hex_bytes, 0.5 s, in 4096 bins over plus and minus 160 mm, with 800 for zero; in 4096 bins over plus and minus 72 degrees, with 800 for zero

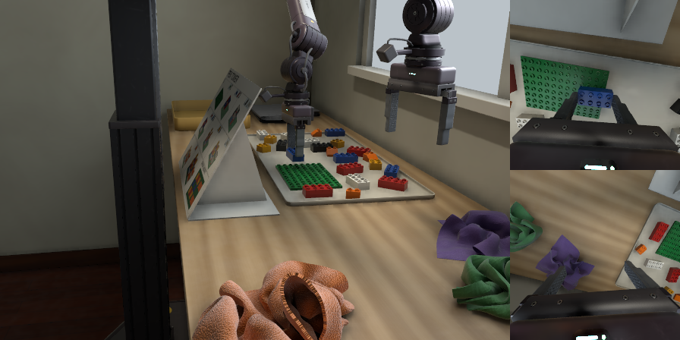R 298 200 908, 0 100 0, -54 0 84, 110. L 109 335 1292, 1 100 -5, -22 5 97, 63. Base. Camera 394, 0 29 96, 100 -1 0

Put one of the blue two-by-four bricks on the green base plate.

8008008008008008000008F06D289F7FD806868854800800800
